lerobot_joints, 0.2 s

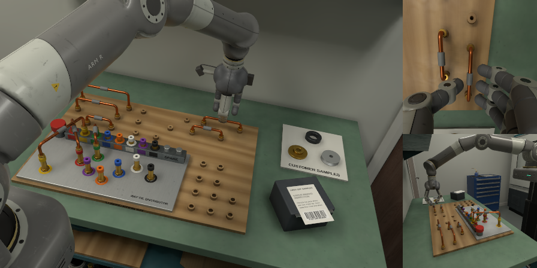R joints 8 73 -23 48 7 70 -51, 781 -222 82, 5 1 -100, 100 6 5, 20, tips 0 -23 176, 30 21 178, 0 21 178, -30 21 178. Torso joints 927. Base. Camera -120 -318 758, 75 13 -65, 26 -96 9
{"j1.pos": 8.4, "j2.pos": 73.1, "j3.pos": -22.6, "j4.pos": 48.4, "j5.pos": 7.4, "j6.pos": 70.0, "j7.pos": -50.8, "grip.pos": 13, "thumb_x.pos": 0.0, "thumb_y.pos": -23.2, "thumb_z.pos": 175.7, "index_x.pos": 30.3, "index_y.pos": 21.3, "index_z.pos": 178.0, "middle_x.pos": 0.0, "middle_y.pos": 20.6, "middle_z.pos": 177.6, "ring_x.pos": -30.3, "ring_y.pos": 20.6, "ring_z.pos": 177.7, "t1.pos": 927.0, "forward.pos": 0.0, "left.pos": 0.0, "turn_left.pos": 0.0}

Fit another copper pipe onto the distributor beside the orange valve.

{"j1.pos": 8.4, "j2.pos": 73.8, "j3.pos": -22.4, "j4.pos": 48.0, "j5.pos": 7.5, "j6.pos": 69.5, "j7.pos": -50.6, "grip.pos": 14, "thumb_x.pos": 0.0, "thumb_y.pos": -23.5, "thumb_z.pos": 175.7, "index_x.pos": 30.3, "index_y.pos": 21.4, "index_z.pos": 178.0, "middle_x.pos": 0.0, "middle_y.pos": 20.3, "middle_z.pos": 177.5, "ring_x.pos": -30.3, "ring_y.pos": 20.7, "ring_z.pos": 177.7, "t1.pos": 927.0, "forward.pos": 0.0, "left.pos": 0.0, "turn_left.pos": 0.0}
